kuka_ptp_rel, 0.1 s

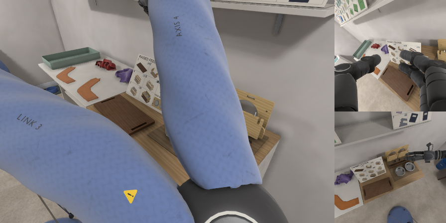R joints 24 76 10 133 -58 7 -130, 656 -331 580, 66 62 -41, 35 -75 -57, 40, tips 0 -32 177, 15 30 178, -15 30 178. Torso joints 781. Base. Camera 55 -794 685, 68 48 -56, 57 -82 0

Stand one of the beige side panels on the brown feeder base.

PTP_REL {A1 2.13, A2 -0.45, A3 -2.84, A4 -0.84, A5 0.09, A6 0.18, A7 1.51}
GRIP(40.4)
